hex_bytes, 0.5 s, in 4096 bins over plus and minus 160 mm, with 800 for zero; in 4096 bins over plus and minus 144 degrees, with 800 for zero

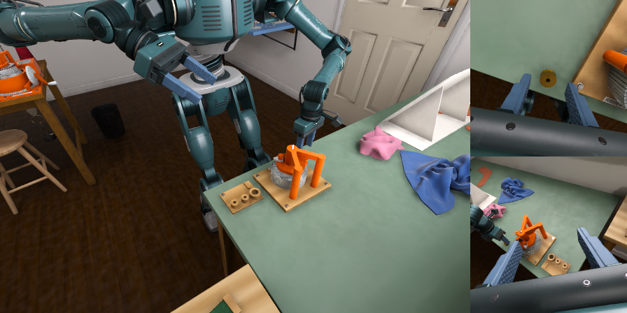R -72 203 453, 81 55 -22, -26 0 -96, 80. L 231 529 659, 0 100 0, -75 0 -66, 50. Base. Camera 570, -2 65 76, 100 3 0

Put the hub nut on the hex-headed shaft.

80080080080080080046C80080385F80080080099C800800800
